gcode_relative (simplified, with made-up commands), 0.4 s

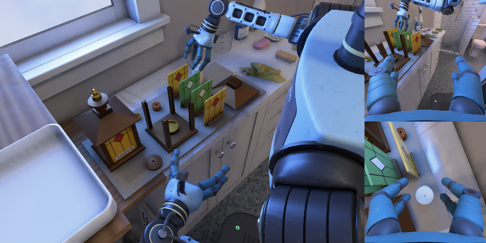R 473 -405 121, 33 32 -89, 70 -72 0, 62, tips 19 -39 131, 19 39 131, -19 40 131, -19 -40 131. L 274 54 151, -1 -97 -24, -100 1 0, 112, tips 19 66 131, 19 -66 131, -19 -66 131, -19 66 131. Base. Camera 152 367 700, 30 -59 -74, -92 -40 -6

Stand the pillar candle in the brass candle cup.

T1 G91 G1 X0.4 Y0.8 Z-19.0 A0.0 B0.0 C0.0 S60.5
T1 M100 (thumb) 0.0 -1.9 0.0
T1 M100 (index) 0.0 3.4 0.0
T1 M100 (middle) 0.0 2.9 0.0
T1 M100 (ring) 0.0 -2.9 0.0
